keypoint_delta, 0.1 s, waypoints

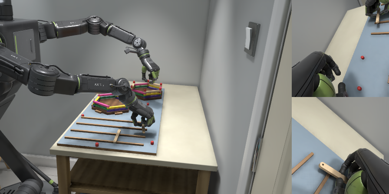R 16 521 1062, 0 100 8, 100 0 5, 2, tips 18 34 106, 18 57 108, 7 45 65, -10 41 59, -21 40 53. L 36 418 1390, 0 100 -1, -69 1 73, 8, tips 17 -30 106, 18 -64 108, 6 -44 74, -10 -40 66, -22 -39 59. Base. Camera 557, 2 34 94, 100 -5 0

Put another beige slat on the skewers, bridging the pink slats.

R449477549505500500496500500t500501499i501496498m500499501r500501500l500500501 L499500500497500503503500496t500501500i500500500m501500499l500500500 B500500500
